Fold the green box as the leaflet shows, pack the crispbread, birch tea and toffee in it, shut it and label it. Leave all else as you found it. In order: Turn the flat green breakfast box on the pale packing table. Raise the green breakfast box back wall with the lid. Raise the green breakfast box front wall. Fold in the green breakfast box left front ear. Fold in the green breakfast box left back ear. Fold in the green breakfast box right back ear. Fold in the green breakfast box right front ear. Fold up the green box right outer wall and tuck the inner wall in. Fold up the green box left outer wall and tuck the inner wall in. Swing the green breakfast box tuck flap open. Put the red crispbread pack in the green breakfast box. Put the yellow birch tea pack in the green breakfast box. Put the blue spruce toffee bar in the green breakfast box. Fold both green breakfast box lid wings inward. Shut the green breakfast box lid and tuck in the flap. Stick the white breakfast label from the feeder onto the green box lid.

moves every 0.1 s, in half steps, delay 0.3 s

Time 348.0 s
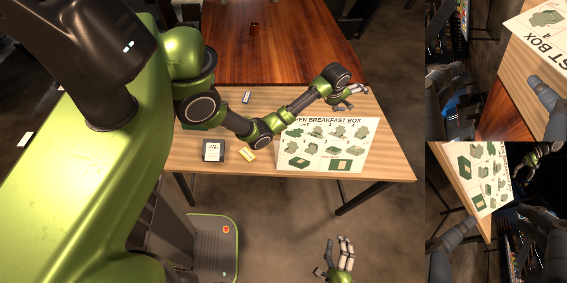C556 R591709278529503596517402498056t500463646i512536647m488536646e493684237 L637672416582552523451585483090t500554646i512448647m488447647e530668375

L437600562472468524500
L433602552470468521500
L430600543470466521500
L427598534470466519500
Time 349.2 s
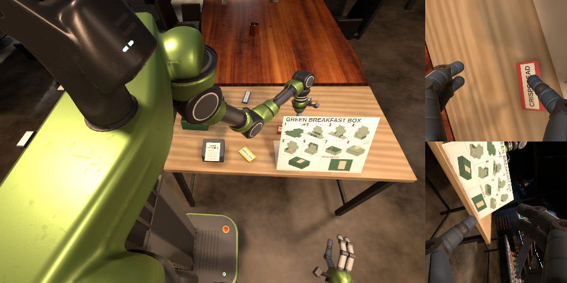C556 R591709278529503596517402498056t500463646i512536647m488536646e493684237 L607719439543587523457543421090t500554646i512448647m488447647e522668386

L444558495476466512500
L460540497483476507500
hold
hold
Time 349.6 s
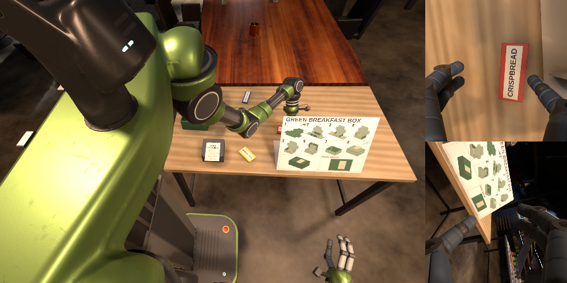C556 R591709278529503596517402498056t500463646i512536647m488536646e493684237 L596731438532593517473526407090t500554646i512448647m488447647e519670387

hold
hold
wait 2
R498498498 L498496498
hold
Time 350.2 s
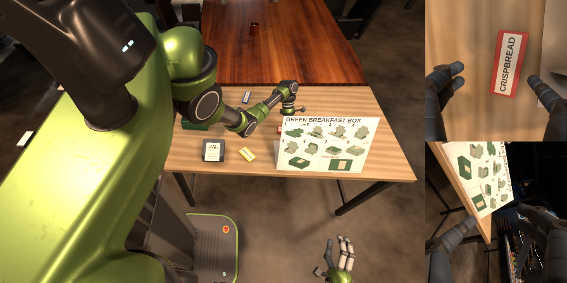C556 R591709278529503596517402498056t500463646i512536647m488536646e493684237 L592735438528595514480520404090t500554646i512448647m488447647e517670388

L499496496
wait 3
R496500497 L488528496491504505500t500497500i500503500m500504500
L481556495483508507500t500496500i500504500
L479572494478508509500t500496500m500504500
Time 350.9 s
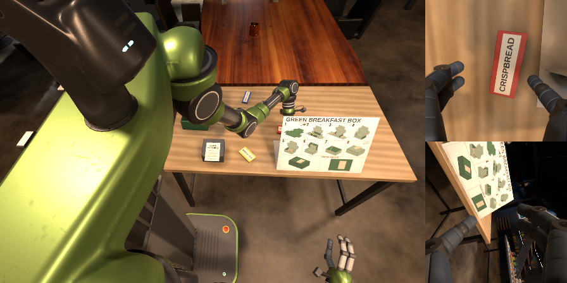C556 R592709278529503596517402498056t500463646i512536647m488536646e493684237 L592735438528595514480520404090t500554646i512448647m488447647e517670388

L483568495481506507500t500500499i500499500m500500499
L488556498485504506500t500493500i500505500m500505500
R498498498 L492544499t500498500i500502500m500502500
L496524497t500492500i500506500m500507500
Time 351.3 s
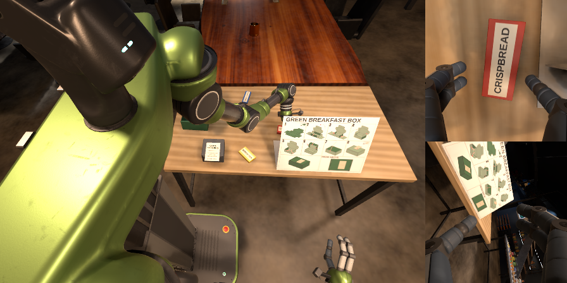C556 R591709278529503596517402498056t500463646i512536647m488536646e493684237 L590746437524597503475509403082t500550646i512451647m488451647e521665394

L497510495t500501500i500500499m500499500
L497504495500500500500m500499500
Li500498500
Lt500503500
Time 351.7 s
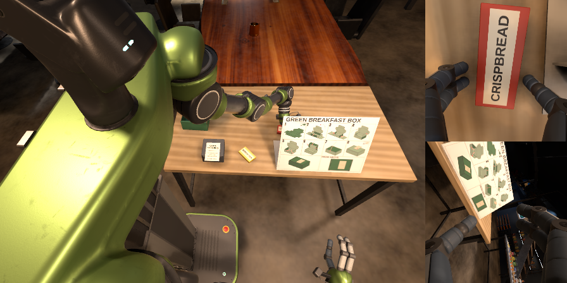C556 R591709278529503596517402498056t500463646i512536647m488536646e493684237 L589751437523597498474504403074t500546645i512455647m488455647e526658400

hold
L496504497t500495500i500505500m500505500
hold
L496506497t500494500i500505500m500505500
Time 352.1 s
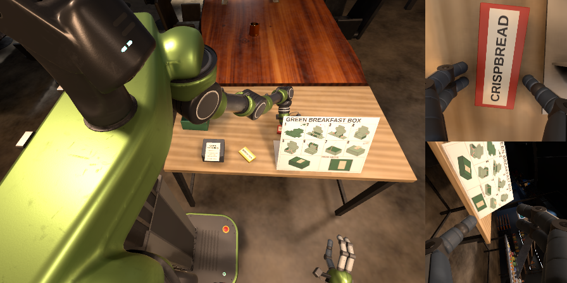C556 R591709278529503596517402498056t500463646i512536647m488536646e493684237 L589751437523597498474504403076t500547645i512453647m488454647e526657401

Li500505500m500505500
Lt500494501i500505500m500505500
Li500505500m500505500
Li500505500m500505500
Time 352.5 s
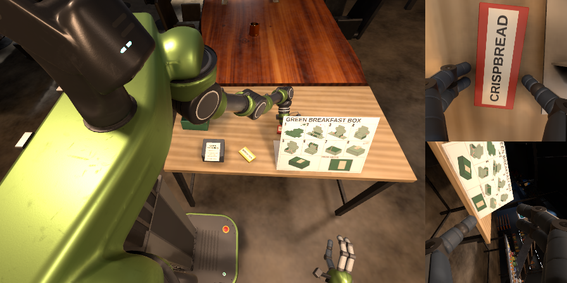C556 R591709278529503596517402498056t500463646i512536647m488536646e493684237 L589751437523597498474504403071t500545645i512458647m488456646e526657401

Lt500495500i500505500m500505500
L498506500t500499500i500505500m500505500
Li500505500m500505500
Li500505500m500505500
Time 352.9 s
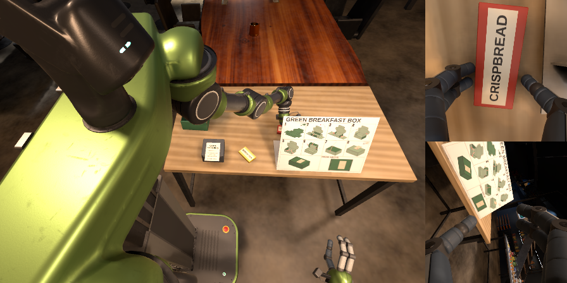C556 R591709278529503596517402498056t500463646i512536647m488536646e493684237 L589751436523597497474503403065t500545645i512464647m488460646e527656401

Lt500499500i500505500m500505500
Lt500499500i500505500
Li500505499m500505500
Li500505500
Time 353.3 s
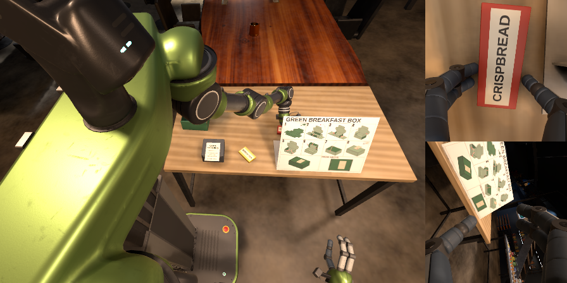C556 R591709278529503596517402498056t500463646i512536647m488536646e493684237 L589751437523597498474504403063t500546645i512469647m488462646e527656401

Li500505500m500505500
L497500495i500505500
L497490495t500496500i500501499m500502500
L498472498504500499500t500491500i500504499m500504500
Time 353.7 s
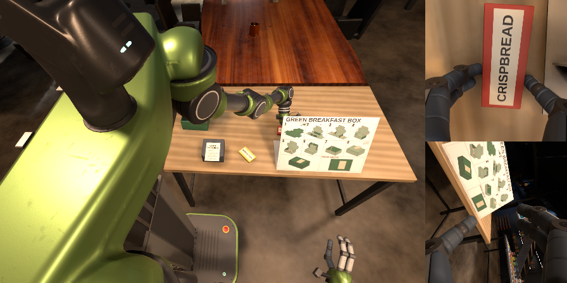C556 R591709278529503596517402498056t500463646i512536647m488536646e493684237 L589751437523597498474504403060t500546645i512474647m488464646e527656401

L502448500511498498500t500487499i500507498m500506499
L506428503517496495500i500509497m500506499
L512420504525494494500t500489499i500514497m500507499
L511432506523494494500i500516496
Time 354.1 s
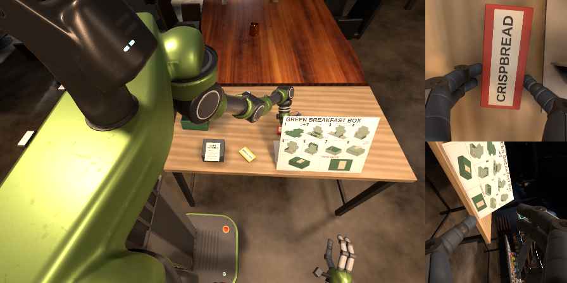C556 R592709278529503596517402498056t500463646i512536647m488536646e493684237 L589749437523597499474505403055t500543645i512474647m488467646e525659399

L510458504t500489499m500505499
L504482501507498497500
L500496500
hold
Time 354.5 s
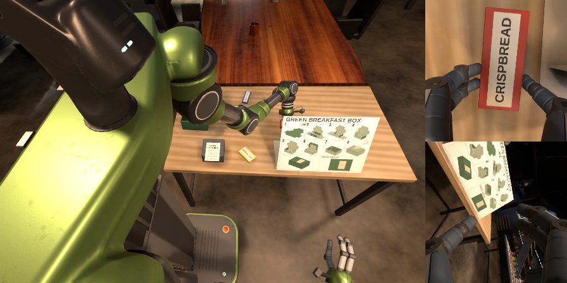C556 R591709278529503596517402498056t500463646i512536647m488536646e493684237 L591737438526596513478519404051t500541645i512474647m488473646e518669390

hold
hold
hold
R510500491502510511500t500491500i500508500m500508500 L519464505507494495500
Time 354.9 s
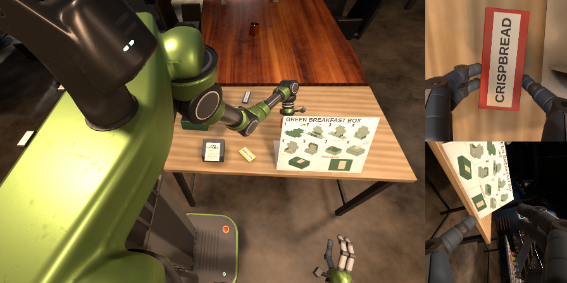C556 R591709278529503596517402498056t500463646i512536647m488536646e493684237 L592737439527595514478520404051t500541645i512474647m488473645e518669389

R521502485505518521500t500483500i500516500m500517500 L540432515512488492500
R530504479505526529500t500483499i500516499m500517500 L561400520518482487500
R533506473505530533500t500490499 L567390521519480485500
R533506471506532536500i500505500 L569382514519478483500
R533506471506532536500i500502500 L568380507517476483500
